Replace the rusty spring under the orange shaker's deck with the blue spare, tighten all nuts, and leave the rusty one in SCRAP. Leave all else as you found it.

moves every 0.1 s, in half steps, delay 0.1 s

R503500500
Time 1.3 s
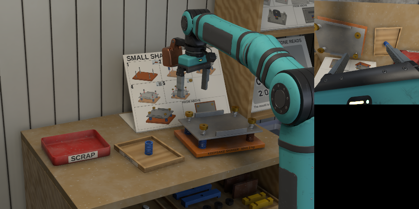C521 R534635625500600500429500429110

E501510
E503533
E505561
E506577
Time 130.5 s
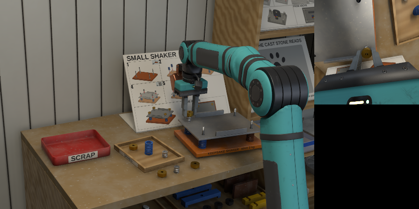C521 R535666654500600500414500449029

R501500501500362500500
R503500500500362500500
R503500501500362500500
R502500502500360500500
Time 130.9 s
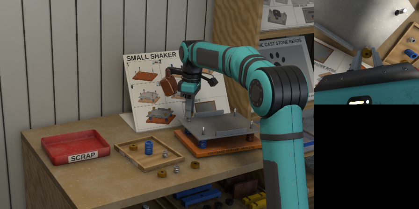C521 R535666654500600500478500402029

R502500500500362500500
R502500500500362500500
R502500501500362500500
R503500499500360500500
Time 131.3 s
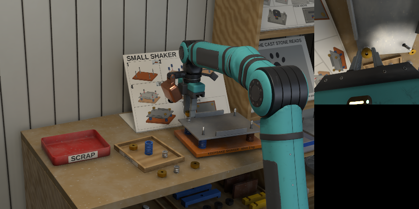C521 R535666654500600500556500417029

R503500500500360500500
R503500501500364500500
R502500499500398500500
hold
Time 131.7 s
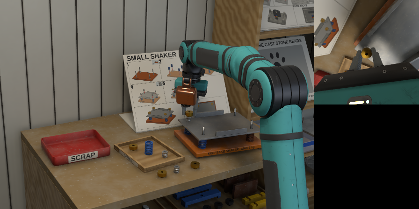C521 R535666654500600500599500484029

hold
R502500500500496500500
hold
hold
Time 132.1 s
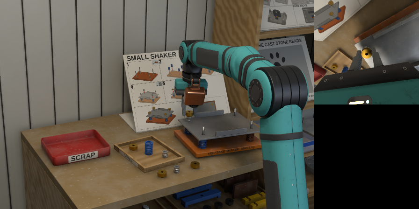C521 R535666654500600500600500509029

R504500500500546500512
R504500500500592500500
R504500500500628500500
R502500500500636500500
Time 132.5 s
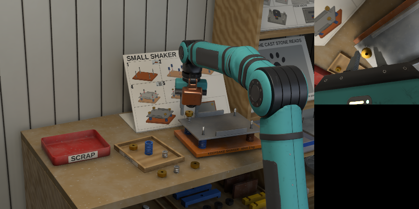C521 R535666654500600500599500489041

R502500499500638500500
R502500499500638500500
R503500500501638502500
R503500500502638501500
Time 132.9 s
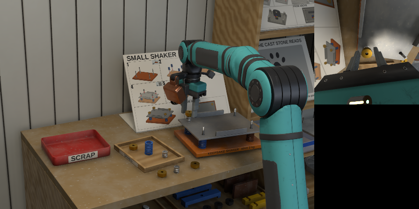C521 R535666654500600500561500420041

R504500500502638501500
R504502499500638500500
R504502500500638500500
R502502500500638500500
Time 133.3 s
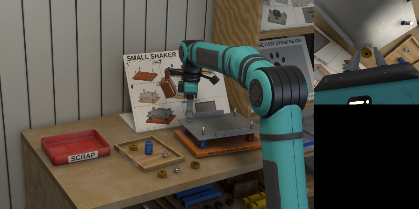C521 R535666654500600500484500401041

R502500499501638502500
R502500499501638502500
R503500500500638500500
R504500501500638500500
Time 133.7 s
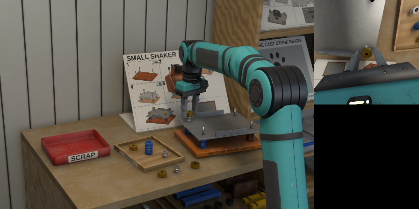C521 R535666654500600500417500444041

R504500502500640500500
R502500500500640500500
R502500500500638500500
R502500500500638500500
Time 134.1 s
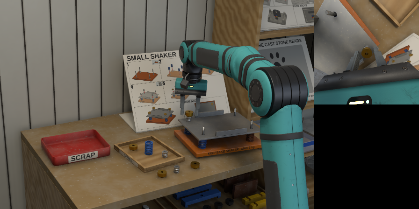C521 R535666654500600500403500523041

R503500501500638500500
R503500500500638500500
R503500500500638500500
R503500499500638500500
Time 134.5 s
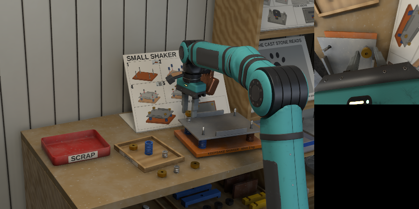C521 R535666654500600500449500586041

R503500499500638500500
R502500500500638500500
R502502500498638500500
R502500501498638501500
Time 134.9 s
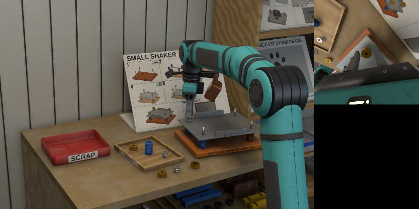C521 R535666654500600501528499596041

R504500500498618501500
R503500500500576500500
R503500500500512500460
R503500499500444500500
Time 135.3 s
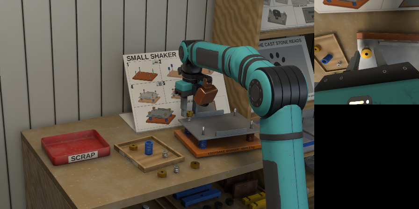C521 R535666654500600500584500555041

R503500499500396500500
R503500500500370500500
R503500500500362500500
R503500501500360500500
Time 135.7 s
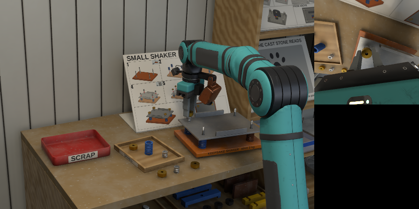C521 R535666654500600500552500586028

R504500501500362500500
R504500499500362500500
R504500500500362500500
R504500501500362500500
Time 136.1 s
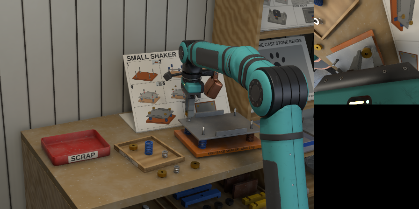C521 R535666654500600500473500596028

R504500502500362500500
R504500501500362500500
R503500500500362500500
R503500501500362500500
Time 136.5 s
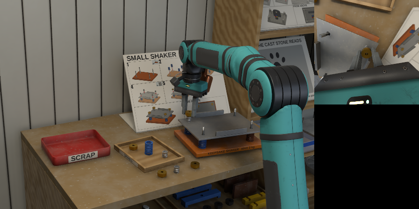C521 R535666654500600500411500546028

R502500501500360500500
R502500502500360500500
R504500501500360500500
R504500501500362500500
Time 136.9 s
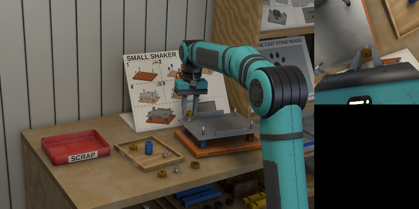C521 R535666654500600500406500467028

R503500502500362500500
R503500500500362500500
R503500500500362500500
R503500501500362500500
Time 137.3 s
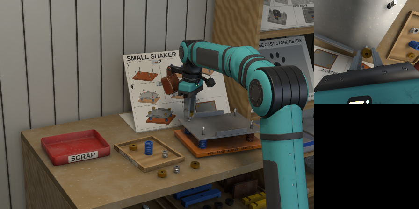C521 R535666654500600500459500409028

R502500502500362500500
R502500500500362500500
R502500500500362500500
R502500501500362500500
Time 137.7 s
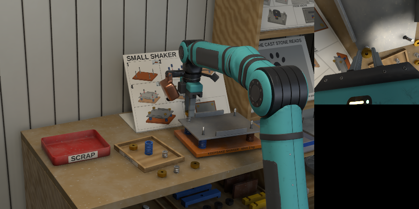C521 R535666654500600500538500408028

R503500499500362500500
R503500500500362500500
R503500501500364500500
R503500501500398500500
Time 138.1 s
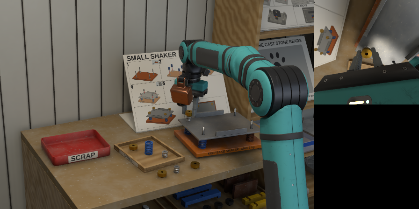C521 R535666654500600500593500464028

R502500500500442500500
hold
hold
hold
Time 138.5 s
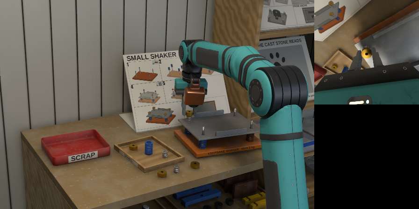C521 R535666654500600500600500509028

R504500500500544500513
R504500500500590500500
R504500500500628500500
R502500500500638502500
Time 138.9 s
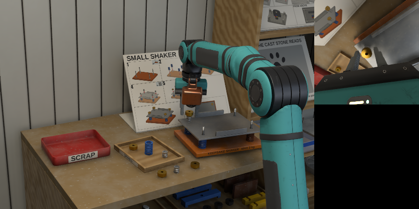C521 R535666654500600500599500489041

R502500499501638502500
R503500501501638502500
R503500500500638500500
R503500500500638500500
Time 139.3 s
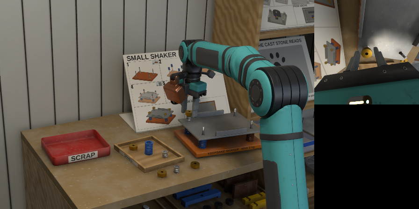C521 R535666654500600500561500420041

R503500499500638500500
R504500499500638502500
R504500500500638502500
R504502499500638502500
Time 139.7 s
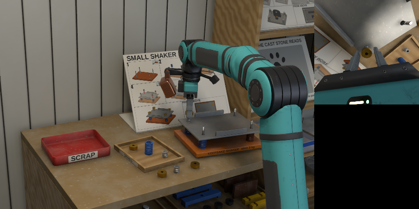C521 R535666654500600500484500401041

R503502501500638500500
R503500501500638500500
R503500500500638500500
R503500499500638500500
